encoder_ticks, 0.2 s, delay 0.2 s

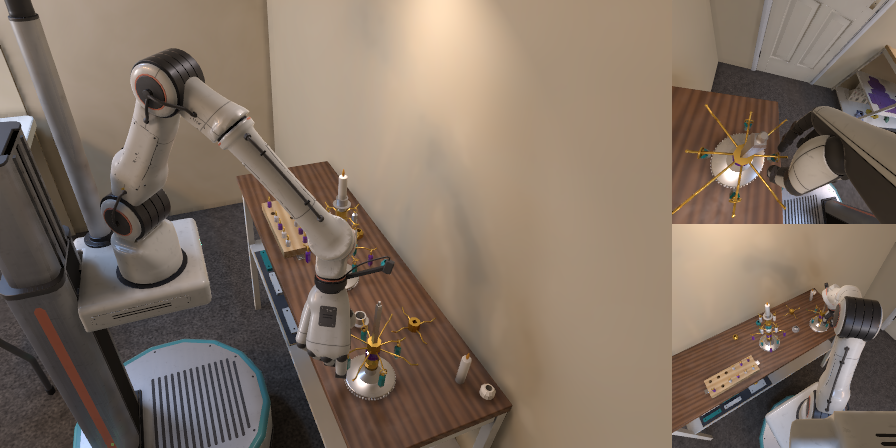R joints 41 21 114 -40 50 86, 428 -379 106, 20 24 -95, -47 -82 -31, 10, tips 30 48 177, 30 101 178, 8 57 91, -14 54 84, -30 54 77. Torso joints 506. Base. Camera 170 -952 945, 30 74 -60, 93 -36 3
2520,2283,3341,1589,2613,3032,10,30,48,177,30,101,178,8,57,91,-14,54,84,-30,54,77,506,0,0,2048

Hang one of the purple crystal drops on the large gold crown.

2523,2218,3414,1580,2609,3033,10,30,48,177,30,101,178,7,57,91,-14,54,83,-29,54,78,506,0,0,2048
